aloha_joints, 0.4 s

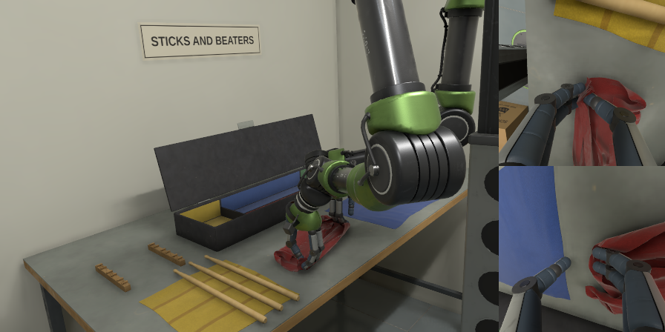R joints -30 -3 82 -51 -107 -66, 383 -182 823, 0 -31 -95, -4 95 -31, 31, tips 0 -25 145, 12 24 147, -12 23 146. L joints -34 -31 110 -32 -52 -125, 292 135 828, 0 0 -100, 99 13 0, 0, tips 0 8 146, 12 -3 147, -12 -4 147. Torso joints 750. Base. Camera -289 822 1295, 72 -65 -24, -68 -73 -8
[-0.589, -0.538, 1.925, -0.563, -0.905, -2.182, 0.00, 0.000, 0.008, 0.146, 0.012, -0.003, 0.147, -0.012, -0.004, 0.147, -0.526, -0.054, 1.437, -0.892, -1.873, -1.144, 0.25, 0.000, -0.025, 0.145, 0.012, 0.024, 0.147, -0.012, 0.023, 0.146, 0.750, 0.000, 0.000, 0.000]

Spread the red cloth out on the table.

[-0.485, -0.574, 1.945, -0.517, -0.839, -2.285, 0.00, 0.000, -0.022, 0.127, 0.012, 0.022, 0.133, -0.012, 0.019, 0.134, -0.494, -0.074, 1.454, -0.907, -1.848, -1.163, 0.25, 0.000, -0.025, 0.146, 0.012, 0.023, 0.146, -0.012, 0.024, 0.147, 0.750, 0.000, 0.000, 0.000]
